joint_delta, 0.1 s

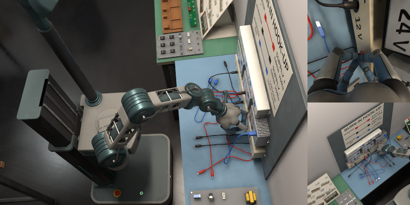R joints 76 -102 33 94 20 22 65, 638 -19 105, 57 -7 -82, 49 -77 41, 7, tips 0 -16 153, 6 0 149, 0 10 151, -12 0 152. Torso joints 527. Base. Camera 469 -579 1377, -15 48 -87, 99 3 -16

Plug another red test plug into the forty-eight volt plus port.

R500497500500505494503493t500521486i476500480m500472477r531500475
